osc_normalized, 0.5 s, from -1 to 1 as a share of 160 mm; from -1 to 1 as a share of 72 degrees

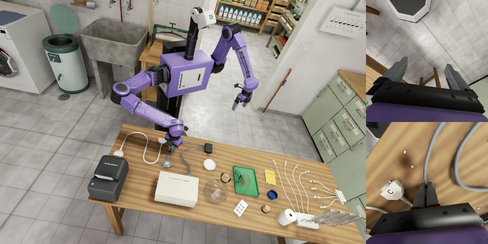R 452 -289 853, 0 0 -100, 92 40 0, 7. L 390 274 965, 0 0 -100, 0 100 0, 94. Base. Camera 980 -683 1790, -54 44 -72, 49 86 16

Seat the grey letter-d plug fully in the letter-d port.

[-0.004, -0.006, 0.033, 0.000, 0.000, -0.006, 0.53, 0.000, 0.000, 0.000, 0.000, 0.000, 0.000, -1.00, 0.000, 0.000, 0.000]
